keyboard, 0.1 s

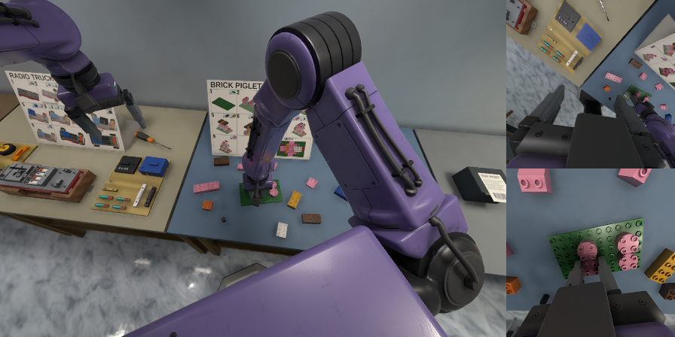R 14 668 315, 0 100 0, 99 0 11, 30. L -330 354 347, 0 100 0, 92 0 38, 94. Base. Camera 694, 0 84 54, 100 0 0

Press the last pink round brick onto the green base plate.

R> f2 x9
